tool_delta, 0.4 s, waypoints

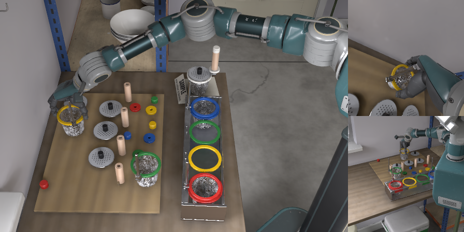R -315 963 911, 1 100 0, -98 1 21, 82, tips 15 -1 124, 24 96 125, 7 96 125, -10 40 65, -21 39 59. Base. Camera 1047, 1 73 68, 100 -1 0

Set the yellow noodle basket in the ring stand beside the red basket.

R500499495500500500483t501524500i499487501m500487500r500500495l501500496 B500500500
